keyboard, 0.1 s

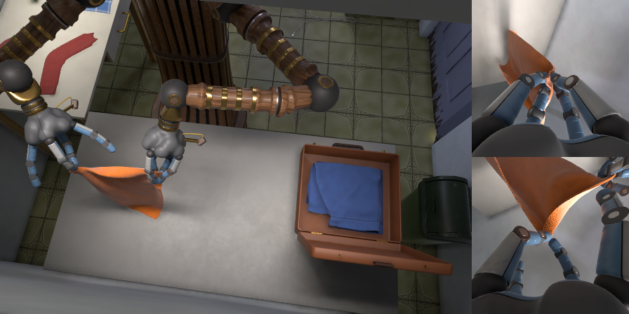R -492 990 332, 31 73 -61, 32 -68 -66, 1, tips 0 -11 174, 116 0 177, -1 9 173, -115 0 177. L -267 1070 321, -30 75 -59, 83 -9 -54, 0, tips 0 11 182, 13 -1 181, 1 -8 183, -14 4 181. Base. Camera 1477, -2 94 34, 100 2 0

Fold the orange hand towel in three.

R> a1 r5 s6 e3 x1 L> d3 r14 s8 k1 e1 l2
